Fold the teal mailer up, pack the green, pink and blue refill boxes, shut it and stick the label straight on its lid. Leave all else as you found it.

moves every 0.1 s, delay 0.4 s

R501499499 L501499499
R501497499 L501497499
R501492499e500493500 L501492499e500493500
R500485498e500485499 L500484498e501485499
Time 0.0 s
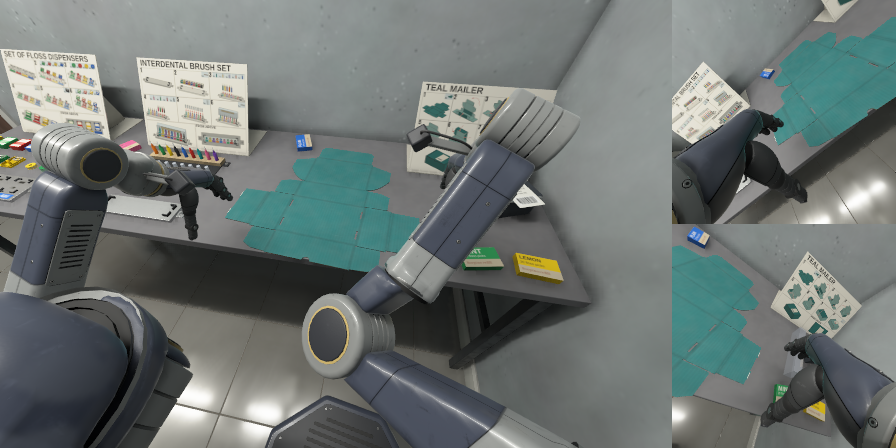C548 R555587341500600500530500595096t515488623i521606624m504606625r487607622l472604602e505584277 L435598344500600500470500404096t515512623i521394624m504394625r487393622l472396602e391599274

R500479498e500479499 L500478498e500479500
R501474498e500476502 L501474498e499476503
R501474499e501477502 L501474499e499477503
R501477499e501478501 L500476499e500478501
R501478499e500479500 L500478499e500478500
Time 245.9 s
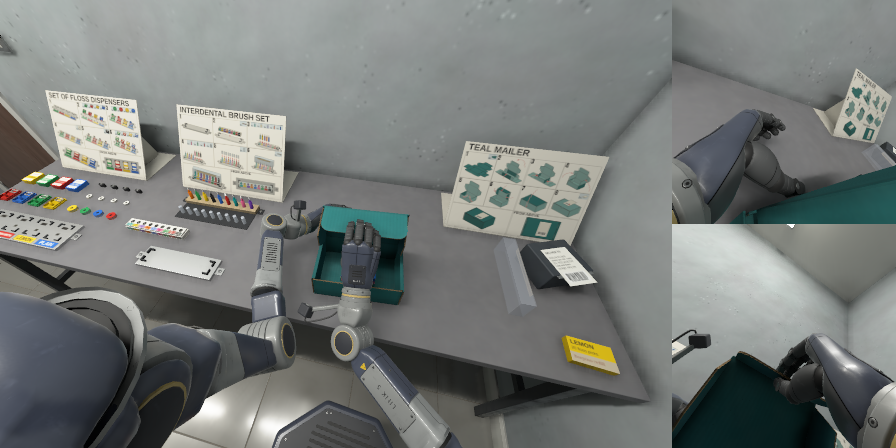C548 R511614346511510599502401510004t515536624i520554624m504555625r487554622l473554609e554636232 L511649382590540485483500401087t515505624i521403626m504403625r487403622l472402606e468629287

R501509500i501519498m501517498r501509500l501512499 Lt500501500
R499502488497500500500m500503501r501502500l500505499
R497496476493500501500t500499501i500496502m500494502l501504499
R497488472491500501500i500491502m499492502r500497500 L500499498t500499500
R498481475489501501500i500490502m500494501l500501500
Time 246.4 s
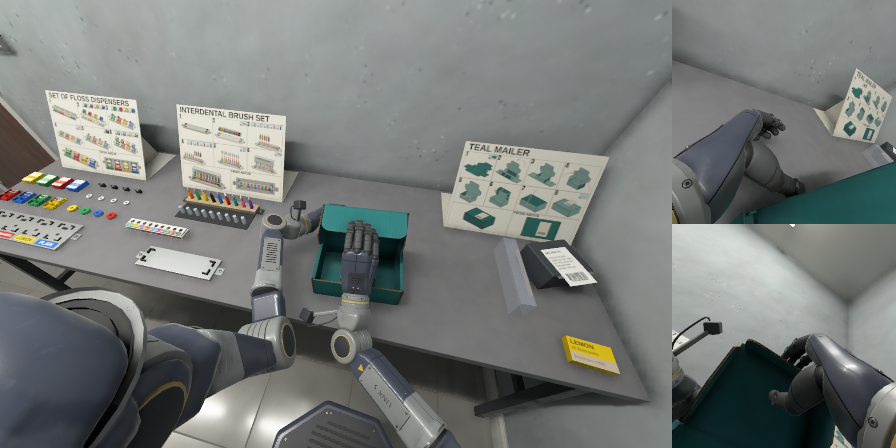C548 R511621347511510599502401510055t515515624i521584624m504585623r487582621l471578610e554636233 L511649382590540485483500401087t515505624i521403626m504403625r487403622l472402606e468629287

R499472489485501502500m500495500r500497500 Lt500499500
R501463503483501502500m500496500
R501458510482500502500m500499500
R500459511482500502500
R499463511482500502500
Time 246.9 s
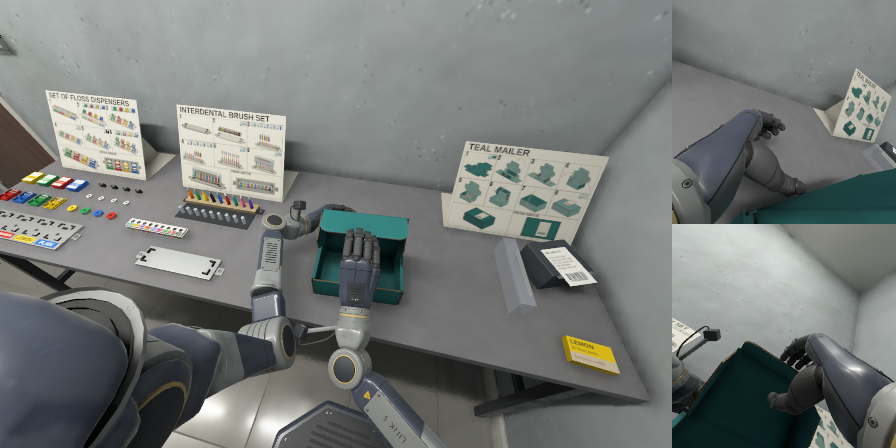C548 R510616336511527596504404527053t515513625i521581625m504582625r488582621l472583609e557637223 L511649382590540485483500401086t515504625i521403626m504403625r487403622l472402606e468629287

R499468513481499502500
R500475516481499502500
R500482519481499501500e475479548
R501486522481499501500
R501489524482500502500
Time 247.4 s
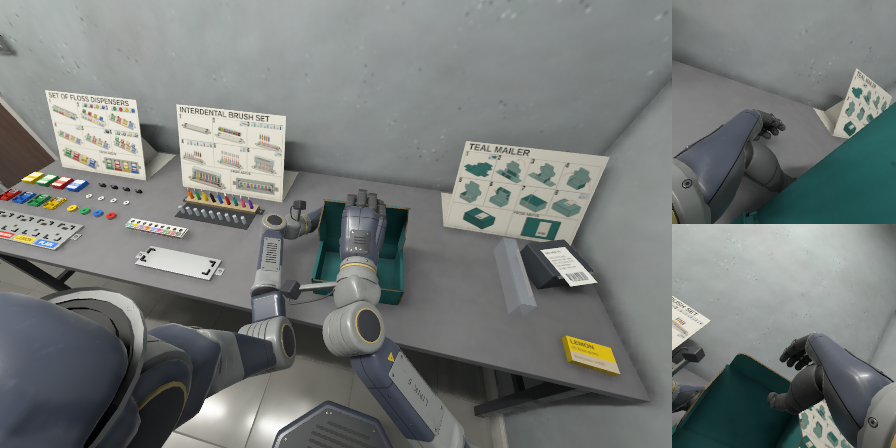C548 R510596342509558581508419557051t515513625i521580625m504579625r488580621l472583609e551635239 L511649382590540485483500401086t515504625i521403626m504403625r487403622l472402606e468629287

R503495527483500502500
R504502529484500502500
R504508530486500502500
R504510528488500502500
R503506517
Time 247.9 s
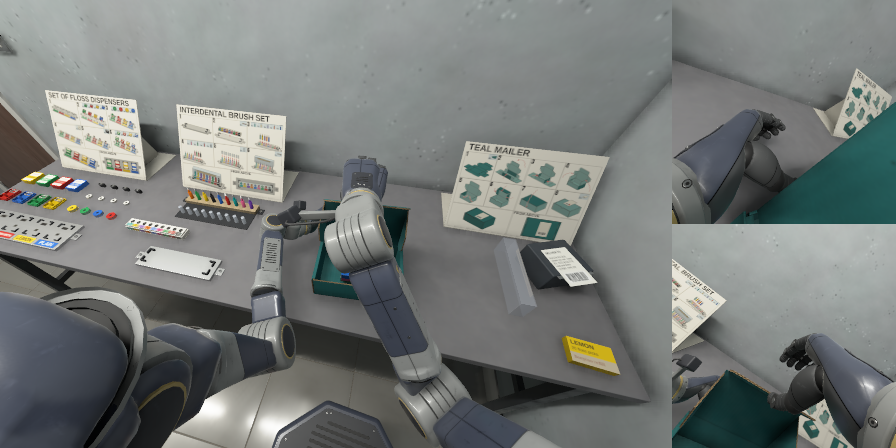C549 R510588353506583556510444582051t515513625i521580625m504580625r488580621l472583609e539623265 L511649382590540485483500401086t515504625i521403626m504403625r487403622l472402606e468629287

R502501504499500501500
R501500498
hold
hold
hold
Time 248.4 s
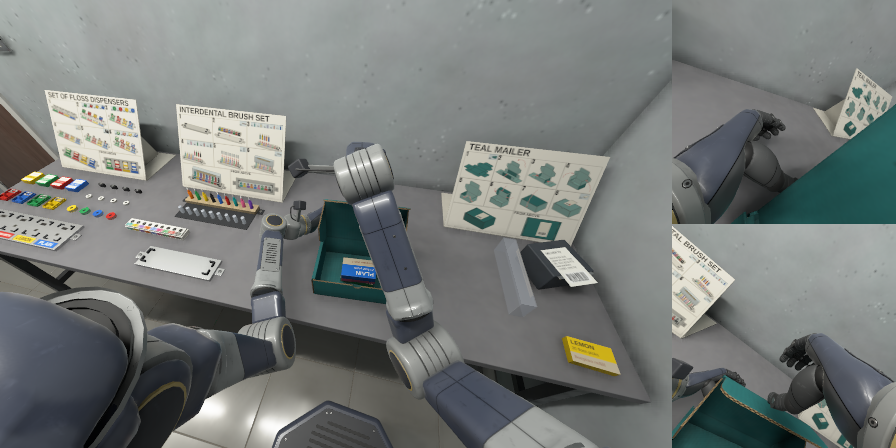C549 R511593366504593537510463592051t515513625i521580625m504580625r488580621l472583609e535612277 L511649381590540485483500401086t515504625i521403626m504403625r487403622l472402606e468629286

R500503493500502500500 L501499499500501500500
R498508485500503500500 L502499498500502500500
R497514476499502500500 L502499497500502500500
R497519470498501500500 L501499497
R496524469497500500500
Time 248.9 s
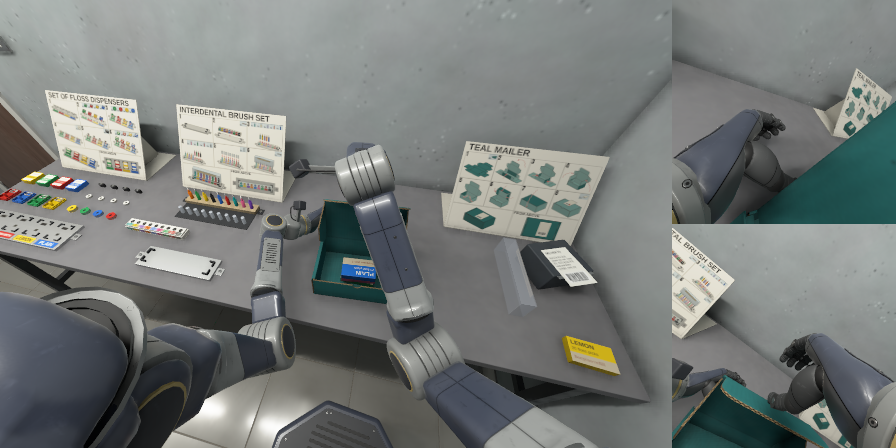C549 R511593365503593537511463592051t515513625i521580625m504580625r488580621l472583609e535612277 L511649382590540485483500401086t515504625i521403626m504403625r487403622l472402606e468629287

R496528471496500500500 L500499498
R497533475496500500500
R498535480496500500500t500498499
R499536486496500501500
R499535491496500501500
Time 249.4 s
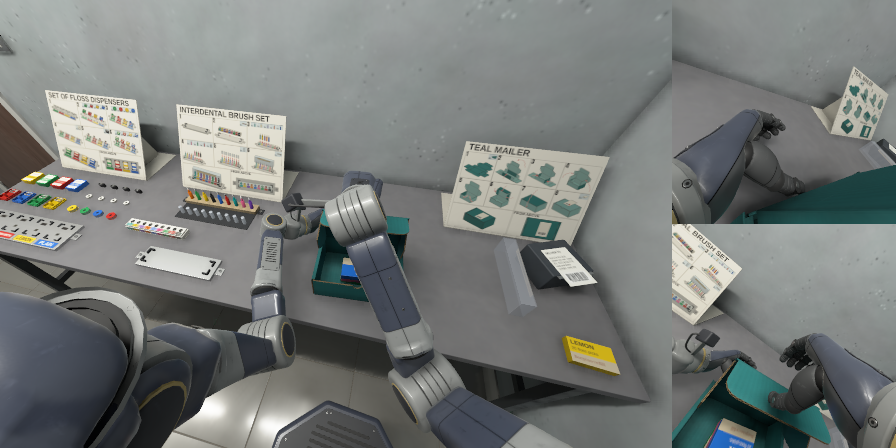C549 R509603352504594534513466593050t515515625i521580625m504580625r488580621l472583609e536620269 L511649381590540482481500402086t515503625i521403626m504403625r487403622l472402606e468629287

R500530496494500501500t499498500 L501499499
R500523498493500501500 Lt500501499
R501518497498500500500t500501501
R501516495504500499500
R500513495507500499500t500504501 Lt500502500
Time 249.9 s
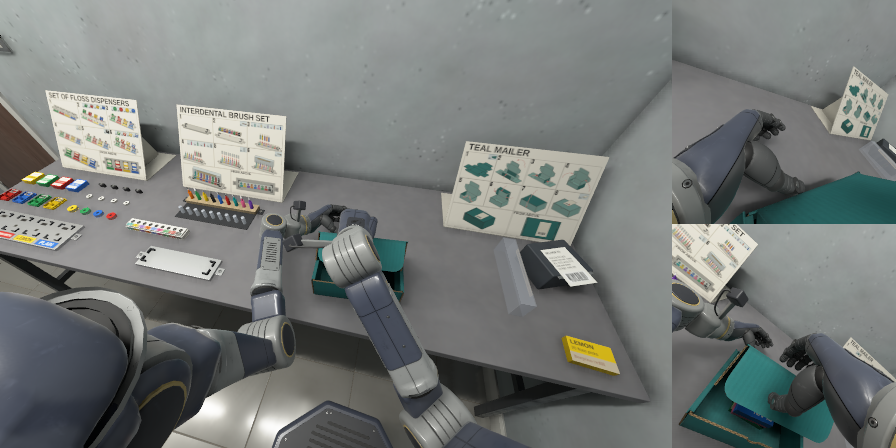C548 R508622343503596526514474595052t515513624i521580625m504580625r488580621l472583609e540628257 L511649381590540483481500402085t515503625i521403626m504403625r487403622l472402606e468629288

R500511495507500499500t500506500 Lt500503500
R501506497505500499500t500507500
R501502500t500507500 Lt501503499
Rt500507500 Lt501504499
R501500501501500500500t500507500
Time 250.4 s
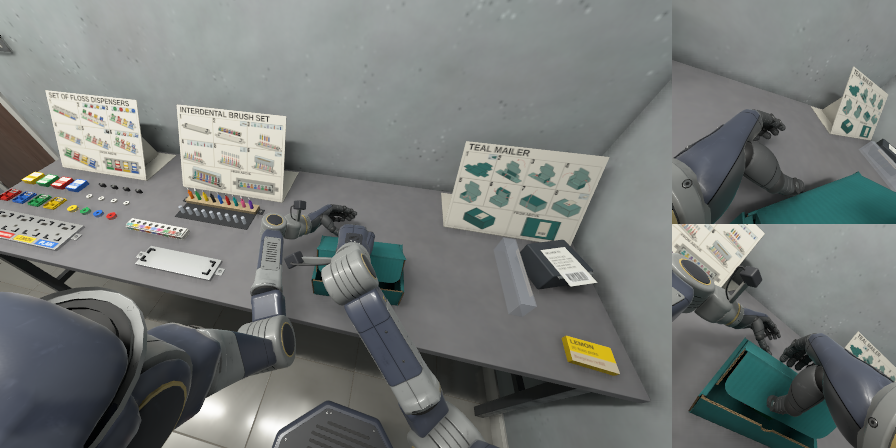C548 R508630341503596528514472595056t515509625i521580625m504580625r488580621l472583609e543631251 L511649381590540482481500402084t515502624i521403626m504403625r487403622l472402606e468629288

R501500501
Rt501507500
Lt501505499
R501501501500500500500
R500507500496500501500 L500499498
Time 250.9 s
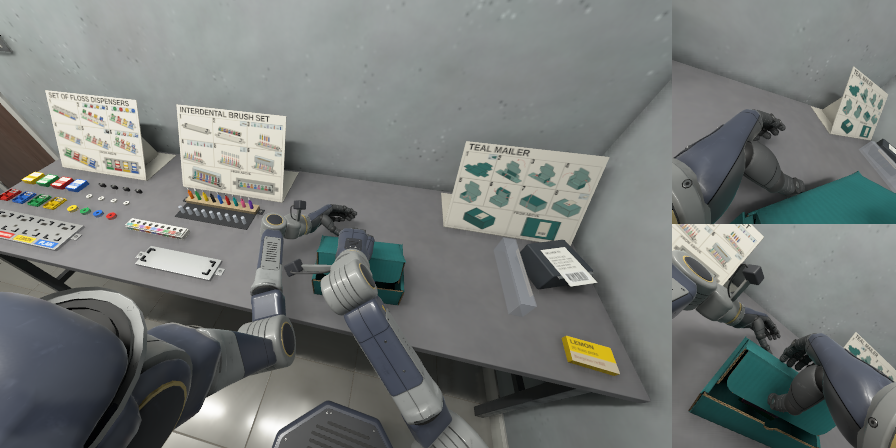C548 R508631340504595530513470594052t515513625i521580625m504580625r488580621l472583609e544633248 L511649381590540482481500402085t515502624i521403626m504403625r487403622l472402606e468629288

R500512499494500501500t501505499 Lt501505499
R500512498500500500500
R500512496506500499500t501505499 Lt501506499
R500510497503500500500 L500499497
R500508497497500500500
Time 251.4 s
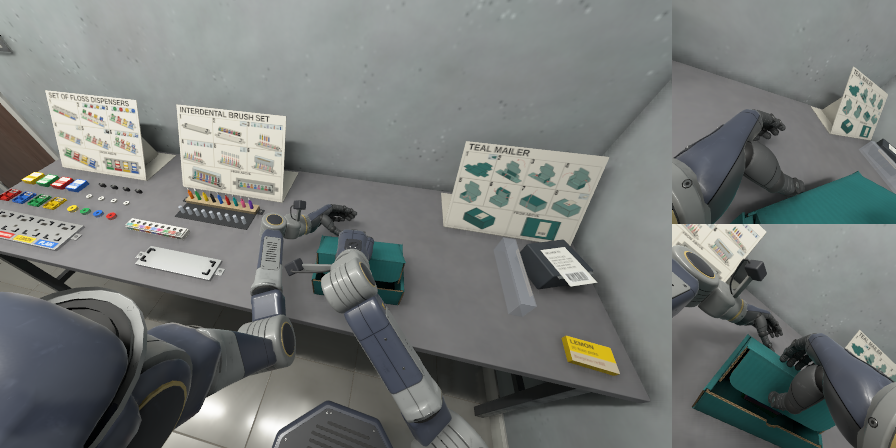C548 R507633340503596526513474596050t515515625i521580625m504580625r488580621l472583609e544632249 L511649381590540482481500402085t515502624i521403626m504403625r487403622l472402606e468629288

R499505493495501500500m500497500 L500500498
R498502487496501501500i500499500
R498501484499500501500t500505500m500498500r500497500l500496500
R499502484502500500500t500507500i500495500m500496499r500496500 Lt499500500
R499505488504500499500i500494500 Lt499497501
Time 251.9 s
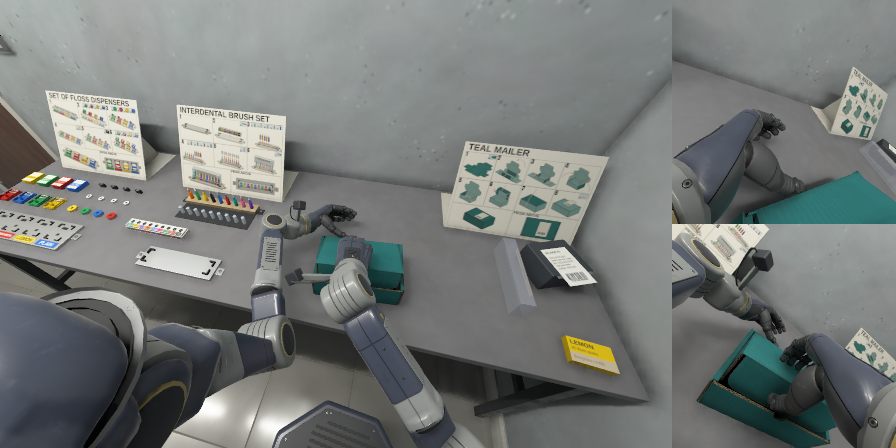C548 R507638338504596528513472595054t515513624i521581625m504583625r488580621l472583609e546634245 L511649381590540483481500402085t515503625i521403626m504403625r487403622l472402606e468629288

R499509492504500499500m500495499 Lt499496501
R499512495503500500500l500499500
R499513496503500500500 Lt500498500
R500511498i500497499m500498500
R500513499499500500500t501502500
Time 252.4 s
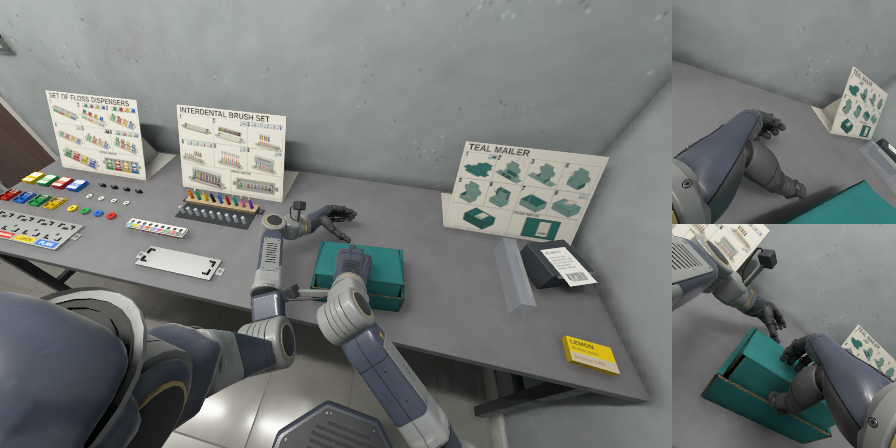C548 R506639332504595531514469594052t515515624i521581626m504583625r488577621l472579609e548635240 L511649381590540482481500402088t515506624i521403626m504403625r487403622l472402606e468629287

R501515501497500500500t501499500i500498500m500499500
R501515502496500500500t501497501i500499500
R501515502t501495501
Ri500499500
Rt501494501i500499500m500498500
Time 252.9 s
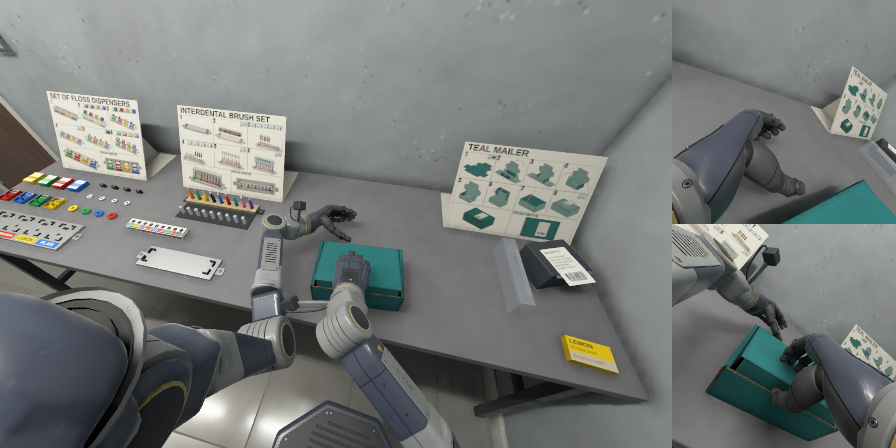C548 R506642331503594534514466593046t514521623i521580625m504583625r488577621l472578609e550636237 L511649381590540483481500402086t515503624i521403626m504403625r487403622l472402606e468629288

R502514501499500499500
Rt501493502
hold
Ri500499500 L500500501
L500501502
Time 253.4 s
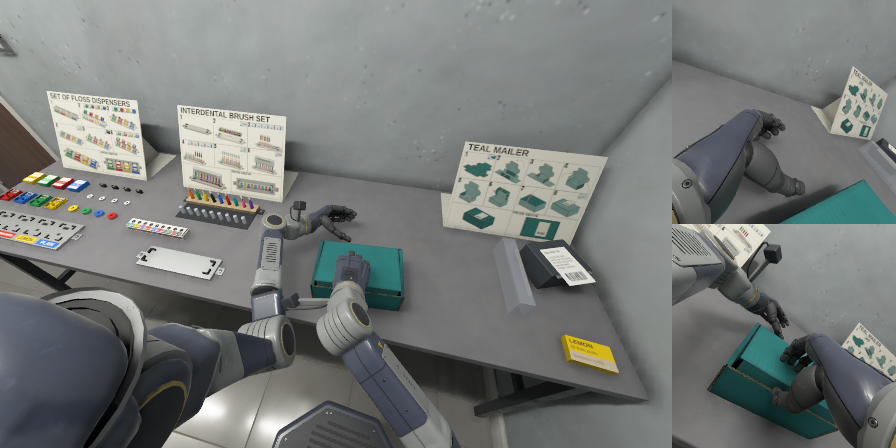C548 R506643331503595532514468594046t514521623i521580625m504584625r488577621l472578609e550636238 L511649381590540483481500402086t515503624i521403626m504403625r487403622l472402606e468629289

hold
hold
R502513502498500499500i499500500 L499499502500500501500
R502510503493501500500 L494494509501500503500
R503506504487501501500 L487487517501500505500
R506492503489500501500t501499500i500498500m500497500l500499500 L475476515502500509500
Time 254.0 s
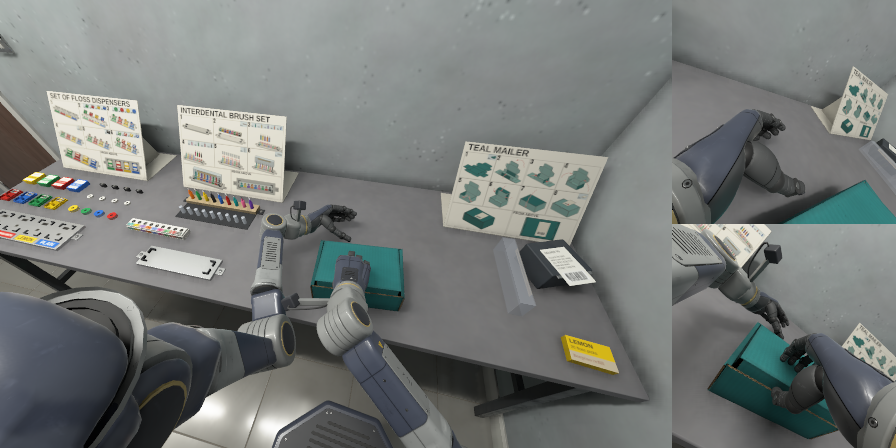C548 R506643331503595532513468594046t514522623i521581625m504584625r488577621l472578609e550636238 L511649382590540483481500402086t515503624i521403626m504403625r487403622l472402606e468629289

R511480498493499501500t500503499 L466466508504499514500
R519471492502500500500t500499500i501499500m500498500r500504500l500504500 L464464499507498516500
R526467489510500499500t500498500 L467468492509497515500
R528466489513500498500 L470471488509497515500
R527469491513500498500 L471473488509497515500
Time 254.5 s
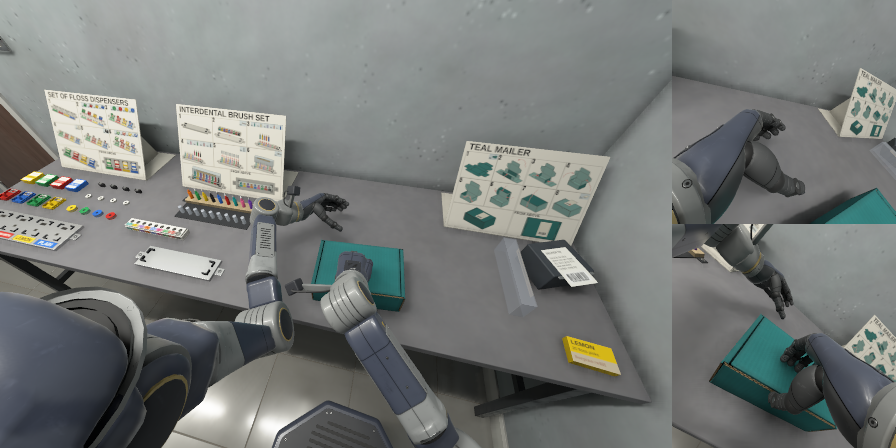C549 R508642330502599516514484598051t515515625i520580625m504581625r488577621l472578609e547634242 L503642387585550484481501402086t515503624i521403626m504403625r487403622l472402606e467626292

R516482495508500499500 L471474488510497514500
R506494498 L473476488509497513500
L483485493505498508500
hold
L501499499
